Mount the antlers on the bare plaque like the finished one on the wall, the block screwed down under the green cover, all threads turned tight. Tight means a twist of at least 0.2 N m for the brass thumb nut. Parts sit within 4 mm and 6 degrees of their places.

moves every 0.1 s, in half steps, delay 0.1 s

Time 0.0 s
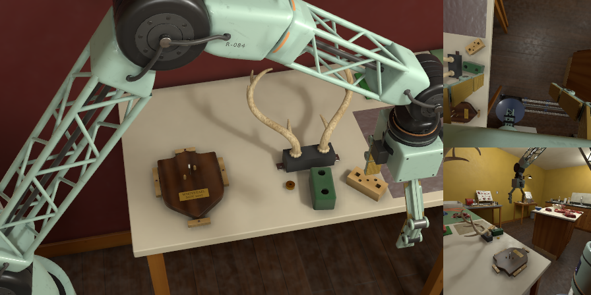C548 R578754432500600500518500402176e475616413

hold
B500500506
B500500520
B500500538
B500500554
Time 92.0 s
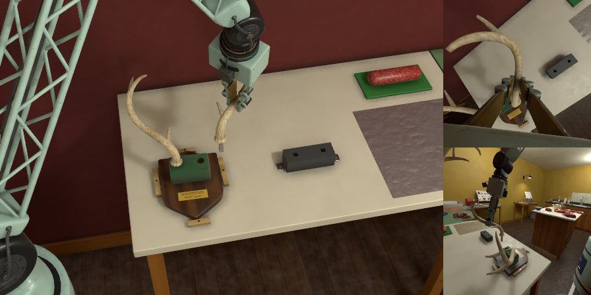C548 R494771529498597526582516446019e443597456

R458524493
R481528498
R497518500
hold
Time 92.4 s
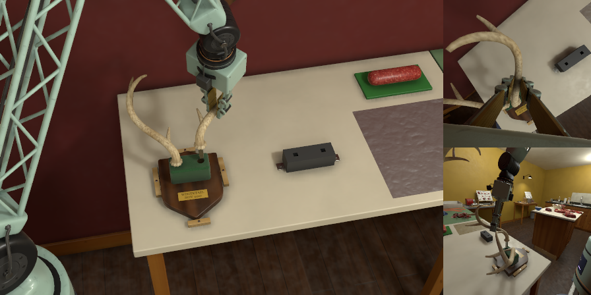C548 R488776528496597526582518446019e443598458

hold
hold
hold
hold
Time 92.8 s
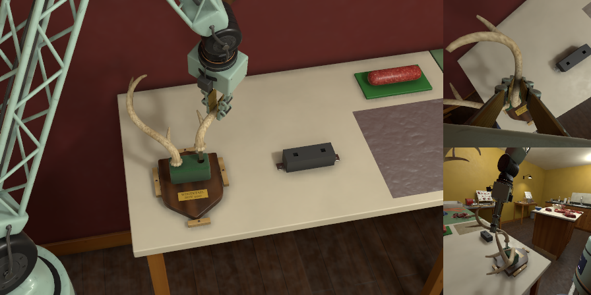C548 R488776528496597526582518446019e443598458

R500500500
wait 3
R499500502
R497504500
R496508499
R498510499
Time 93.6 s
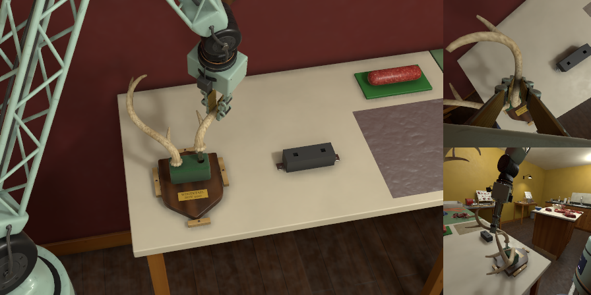C548 R488777529496597526582518446019e443598459

R500510500
R501512498
R498512499
R498510499
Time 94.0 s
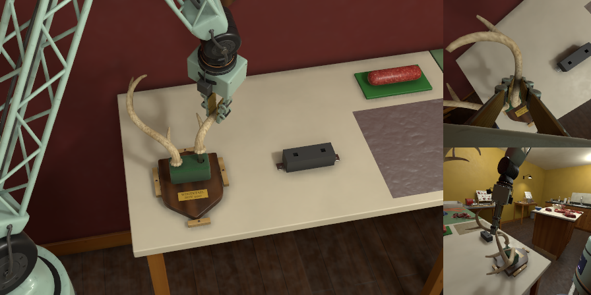C548 R488779528496597526582518446019e445600460

R500510500
R500510500
R500510500
R500510500
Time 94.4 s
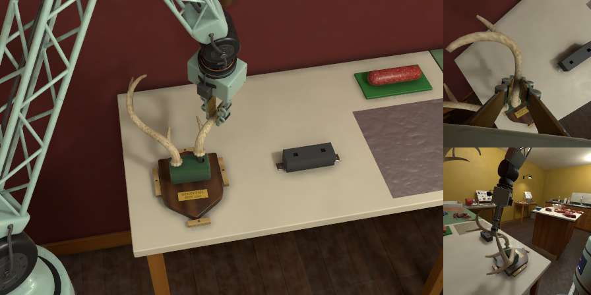C548 R488782528496597526582518446019e446601461

R500510500
R500512500
R500510500
R502512501
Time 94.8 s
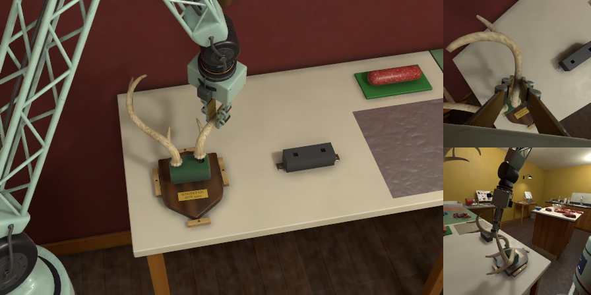C548 R488784528496597525582518446019e447602463

R500512500
R500510500501500498500
R500510500
R500510500
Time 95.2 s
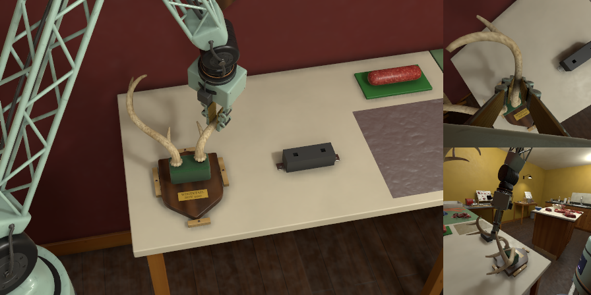C548 R488787528496597526582517446019e448603464

R500512500
R500508500
R500506500
hold
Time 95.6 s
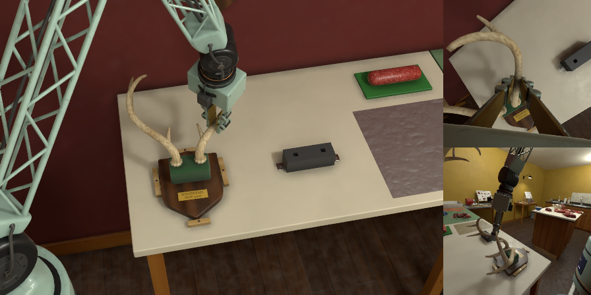C548 R488789528496597526582517446019e449604465

hold
hold
R500500500500500500523
hold
hold
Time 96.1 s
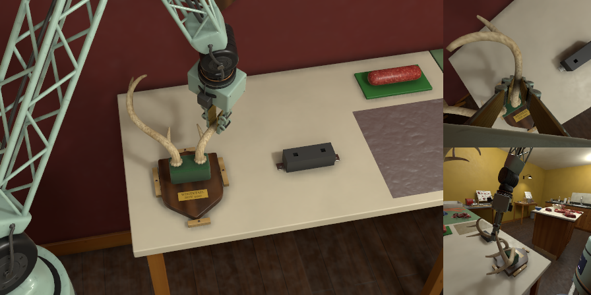C548 R488789528496597526582518446035e450605465

hold
hold
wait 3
R501478496
R502456487
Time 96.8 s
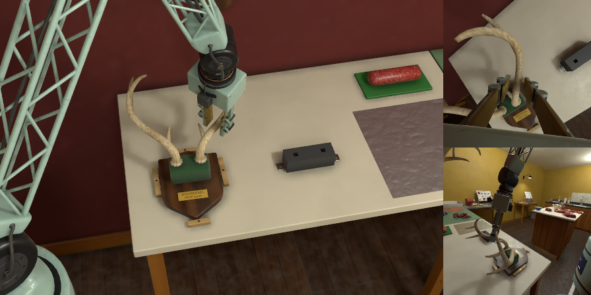C548 R488789528496597526582518446042e449604464

R503432472
R507428460
R512438441
R515456424
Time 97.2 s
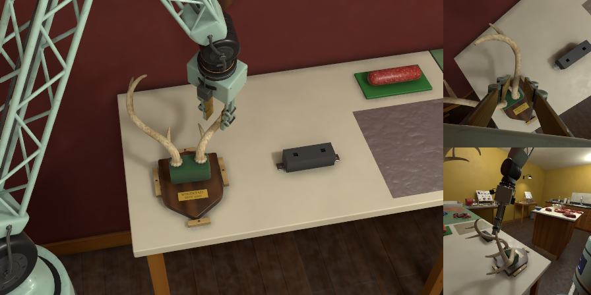C548 R489775522497596526582517446042e442595453

R516476412
R516488409
R515496416
R514500428
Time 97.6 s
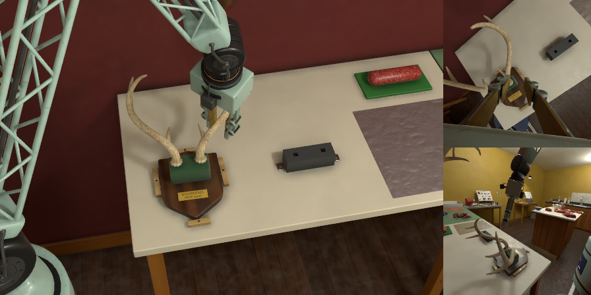C548 R492770505497596527582518446042e441591441

R509500444
R507500460
R503502480
hold
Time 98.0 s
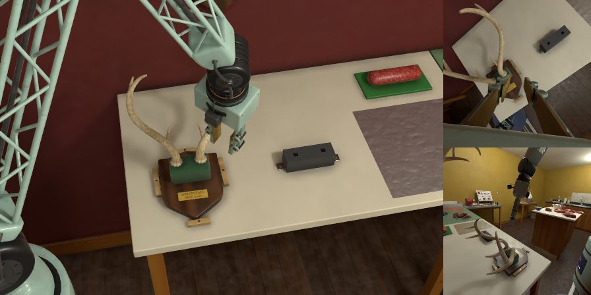C548 R494770494496596527582518446042e442590436

R500502500
hold
hold
hold
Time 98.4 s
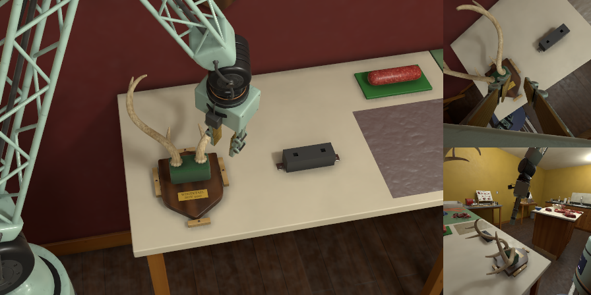C548 R494770494496597526582518446042e442590437

hold
hold
hold
hold
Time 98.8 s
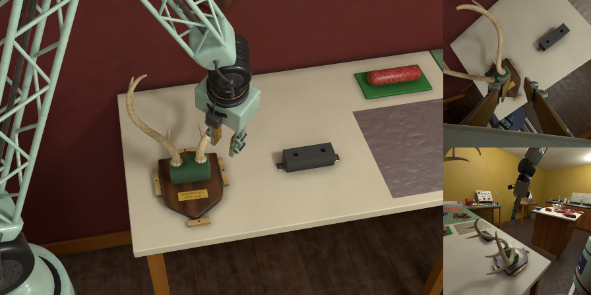C548 R494770494496597526582518446042e442590437

hold
hold
hold
hold
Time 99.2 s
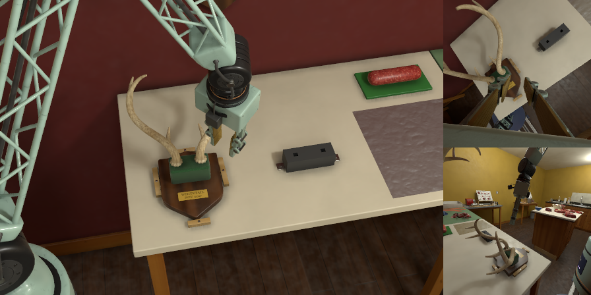C548 R494770494496597526582518446042e442590437

done
